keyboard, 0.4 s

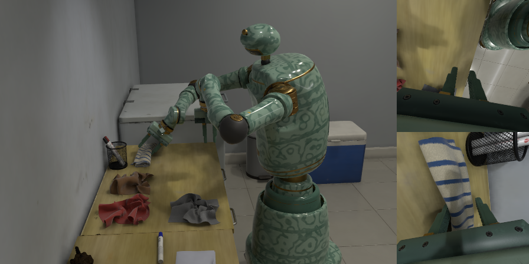R -252 696 1796, -68 73 -2, -73 -68 -3, 52. L 29 568 1553, 1 100 -1, 100 -1 3, 24. Base. Camera 1482, -1 33 94, 100 3 0

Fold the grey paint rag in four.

R> d9 r9 w1 l1
